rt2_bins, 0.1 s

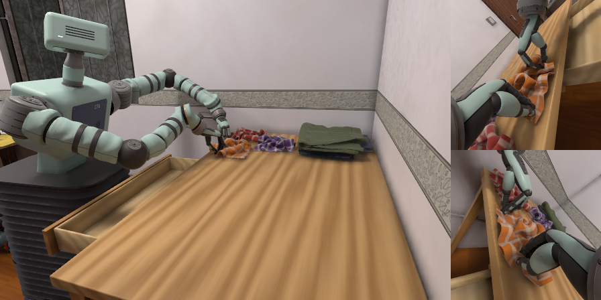R 557 193 792, 11 6 -99, 84 52 12, 0, tips 14 35 102, 19 47 104, 4 46 104. L 567 319 795, 13 -14 -98, -63 75 -19, 0, tips 12 -35 106, 18 -42 106, 3 -40 106. Base. Camera 843 -876 1160, -22 93 -31, 98 21 -4

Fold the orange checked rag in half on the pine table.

0 128 128 128 128 128 128 255 128 128 128 128 128 128 128 128 128 128 128 132 128 128 128 255 129 119 123 127 134 124 128 132 126 128 128 128
